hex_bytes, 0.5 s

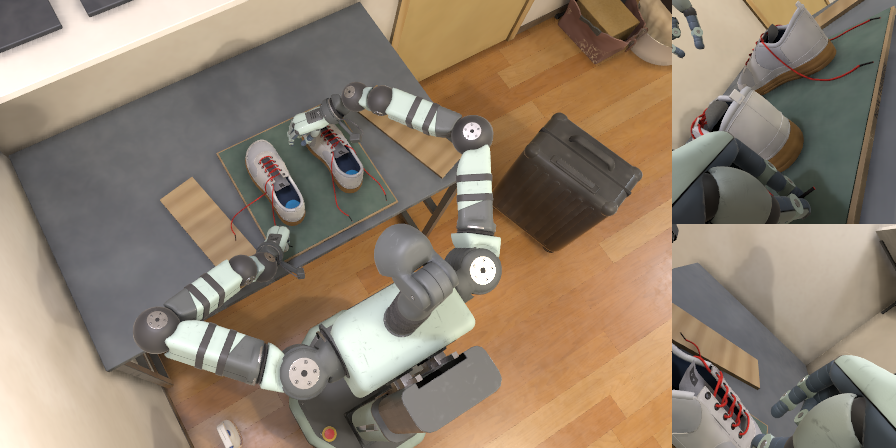R -15 1318 706, -29 95 -12, -92 -31 -23, 9, tips 12 24 105, 13 55 105, 6 37 62, -8 33 55. L -40 1452 474, 16 98 8, -10 9 -99, 0, tips 12 -34 105, 14 -44 106, 5 -38 54, -8 -36 48. Base. Camera 2260, 6 94 35, 100 -6 0

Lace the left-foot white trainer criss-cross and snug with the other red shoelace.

7FE7FA7FE800800800E298008008008008008008008008008008008008108538EE6CF65598BFFF800800800800800800800800800800800800800800800
